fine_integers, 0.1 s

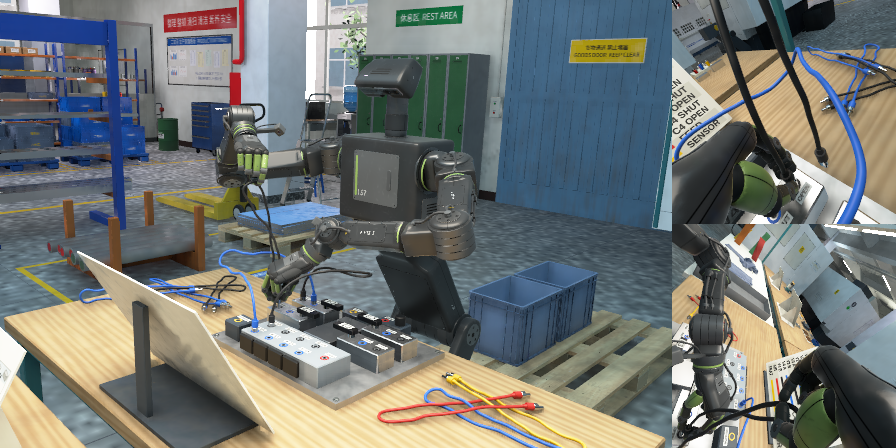R 451 -69 357, 19 26 -95, 33 89 31, 0, tips 17 34 107, 19 50 108, 7 45 63, -10 43 56, -22 42 51. L 430 -9 87, -9 -28 -96, -85 53 -7, 7, tips 15 -35 124, 24 -58 125, 6 -58 124, -10 -44 56, -22 -42 51. Base. Camera 1358 1113 612, -69 -69 -23, -71 70 3
45075,-6880,35702,5481,29198,4383,0,1711,3417,10716,1932,4969,10832,653,4461,6268,-1013,4278,5573,-2187,4206,5085,42992,-853,8693,14008,-25502,2968,741,1543,-3547,12403,2350,-5773,12507,642,-5804,12414,-979,-4351,5566,-2173,-4197,5101,0,0,0

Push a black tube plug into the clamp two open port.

45122,-6896,35677,5487,29212,4391,0,1823,4239,10286,2131,4166,10281,650,4466,6314,-1018,4272,5573,-2130,4146,5147,42970,-842,8289,14015,-25478,2904,0,1689,-4503,12113,2225,-5268,12328,627,-5478,12288,-989,-4366,5543,-2151,-4150,5063,-4,-8,-5
